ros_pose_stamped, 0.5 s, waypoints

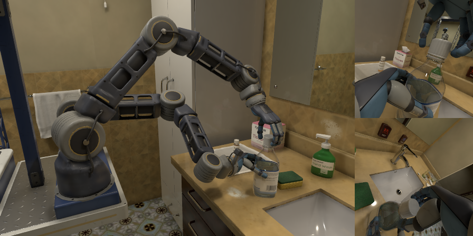R 776 -233 207, 0 0 -100, 17 -99 0, 50, tips 13 8 105, 18 71 105, 4 70 105, -11 71 103. L 769 -223 100, 79 -49 -36, -56 -82 -11, 64, tips 10 4 105, 17 -73 105, 2 -72 106, -10 -71 102. Camera 208 -820 519, 37 88 -29, 92 -39 -3
right_pose: {position: {x: 0.7759, y: -0.2328, z: 0.2068}, orientation: {x: 0.996, y: 0.084, z: -0.001, w: 0.002}}
right_gripper: {position: 0.0501}
right_thumb: {thumb_x: 0.0126, thumb_y: 0.0077, thumb_z: 0.1046}
right_index: {index_x: 0.0178, index_y: 0.0706, index_z: 0.1054}
right_middle: {middle_x: 0.0036, middle_y: 0.0702, middle_z: 0.1055}
right_ring: {ring_x: -0.0106, ring_y: 0.0710, ring_z: 0.1026}
left_pose: {position: {x: 0.7686, y: -0.2228, z: 0.1002}, orientation: {x: 0.779, y: -0.271, z: 0.552, w: 0.122}}
left_gripper: {position: 0.0641}
left_thumb: {thumb_x: 0.0098, thumb_y: 0.0041, thumb_z: 0.1047}
left_index: {index_x: 0.0170, index_y: -0.0730, index_z: 0.1054}
left_middle: {middle_x: 0.0024, middle_y: -0.0721, middle_z: 0.1058}
left_ring: {ring_x: -0.0100, ring_y: -0.0705, ring_z: 0.1025}

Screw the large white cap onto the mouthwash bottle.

right_pose: {position: {x: 0.7764, y: -0.2309, z: 0.2059}, orientation: {x: 0.843, y: 0.538, z: 0.001, w: -0.002}}
right_gripper: {position: 0.0498}
right_thumb: {thumb_x: 0.0125, thumb_y: 0.0083, thumb_z: 0.1046}
right_index: {index_x: 0.0173, index_y: 0.0708, index_z: 0.1048}
right_middle: {middle_x: 0.0036, middle_y: 0.0704, middle_z: 0.1055}
right_ring: {ring_x: -0.0106, ring_y: 0.0712, ring_z: 0.1026}
left_pose: {position: {x: 0.7685, y: -0.2217, z: 0.0972}, orientation: {x: 0.785, y: -0.275, z: 0.542, w: 0.118}}
left_gripper: {position: 0.0490}
left_thumb: {thumb_x: 0.0118, thumb_y: -0.0138, thumb_z: 0.1066}
left_index: {index_x: 0.0173, index_y: -0.0592, index_z: 0.1046}
left_middle: {middle_x: 0.0027, middle_y: -0.0680, middle_z: 0.1054}
left_ring: {ring_x: -0.0098, ring_y: -0.0681, ring_z: 0.1024}
